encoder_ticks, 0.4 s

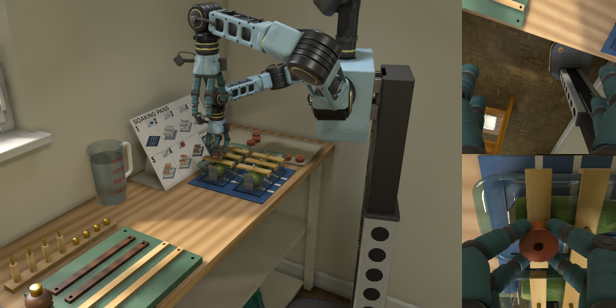R joints 68 29 -80 85 -109 87 -20, 506 -110 124, 0 0 -100, -26 -97 0, 14, tips 18 -15 130, 19 15 130, -19 15 130, -19 -15 130. L joints -4 125 26 104 129 -99 117, 385 341 465, 0 0 -100, 0 -100 0, 112, tips 19 66 131, 19 -66 131, -19 -66 131, -19 66 131. Torso joints 829. Base. Camera 33 1412 824, 24 -88 -41, -97 -26 -2
2825,2378,1136,3018,811,3041,1822,14,18,-15,130,19,15,130,-19,15,130,-19,-15,130,2007,3467,2346,3234,3519,922,3377,112,19,66,131,19,-66,131,-19,-66,131,-19,66,131,829,0,0,2048

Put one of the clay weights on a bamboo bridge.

2806,2371,1124,3001,796,3014,1816,0,18,-4,126,20,-1,123,-18,-2,122,-18,2,122,2007,3466,2346,3234,3519,922,3378,112,19,66,131,19,-66,131,-19,-66,131,-19,66,131,829,0,0,2048
